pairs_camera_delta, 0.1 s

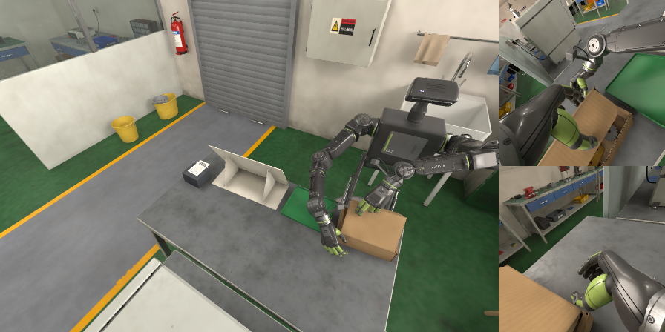R 419 355 1018, 72 57 39, -25 74 -62, 36, tips 15 22 124, 21 73 125, 4 73 125, -12 73 121, -27 75 109. L 510 185 1020, -4 70 71, 80 -40 44, 74, tips 16 -1 124, 24 -91 125, 6 -88 126, -9 -40 66, -21 -40 60. Base. Camera 1825, -3 -73 -69

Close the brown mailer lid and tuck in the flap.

R: position x=+0 y=+1 z=+0 rotation rx=+0.1 ry=+0.0 rz=+0.0 grip=+1 thumb thumb_x=+0 thumb_y=+0 thumb_z=+0 index index_x=+0 index_y=-1 index_z=-1 middle middle_x=+0 middle_y=+0 middle_z=+0 ring ring_x=+0 ring_y=+0 ring_z=+0 little little_x=-1 little_y=+0 little_z=+0 | L: position x=+3 y=+14 z=+17 rotation rx=-2.7 ry=-2.2 rz=+3.1 grip=-20 thumb thumb_x=-1 thumb_y=-10 thumb_z=+0 index index_x=+0 index_y=+5 index_z=+0 middle middle_x=+0 middle_y=+4 middle_z=-1 ring ring_x=-1 ring_y=+0 ring_z=-3 little little_x=+0 little_y=+0 little_z=-2
